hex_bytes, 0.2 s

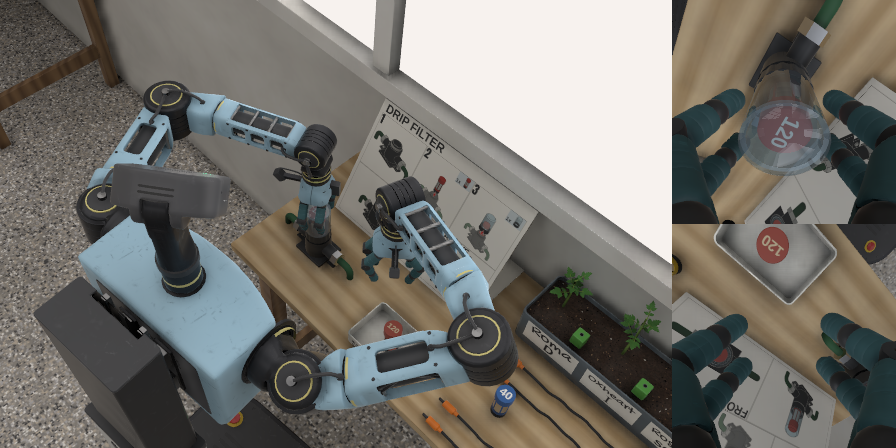R 114 1235 770, 0 100 0, -100 0 8, 50, tips 18 -33 131, 19 33 131, -19 33 131, -19 -33 131. L -34 1311 955, 0 100 0, 28 0 96, 53, tips 18 35 131, 19 -35 131, -19 -34 131, -19 35 131. Base. Camera 1444, 0 82 58, 100 0 0

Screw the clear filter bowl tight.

8008008008008008008E38008008008008008008008008008008008008048068007FE80424486B800800800800800800800800800800800800800800800
